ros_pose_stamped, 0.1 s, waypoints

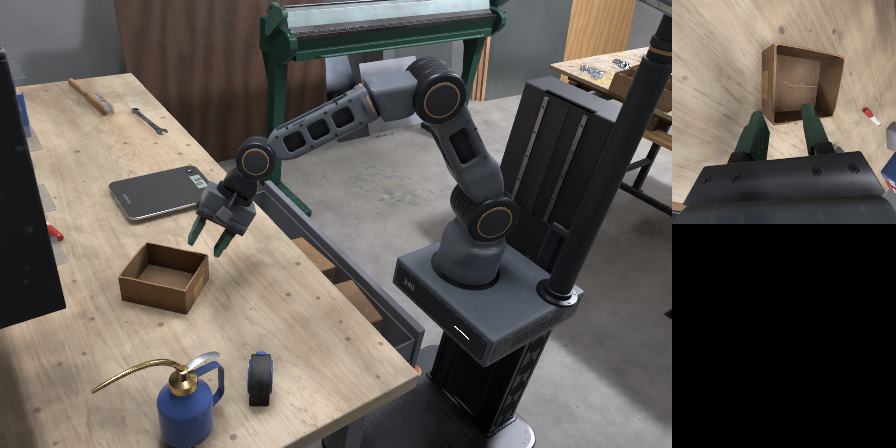R 610 -186 103, 53 -2 -85, 75 -45 48, 42. Camera 945 608 763, -51 -64 -57, -82 57 10
pose: {position: {x: 0.6097, y: -0.1864, z: 0.1032}, orientation: {x: 0.820, y: 0.500, z: 0.229, w: 0.155}}
gripper: {position: 0.0421}

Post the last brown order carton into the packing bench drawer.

pose: {position: {x: 0.6181, y: -0.1846, z: 0.1212}, orientation: {x: 0.845, y: 0.458, z: 0.271, w: 0.055}}
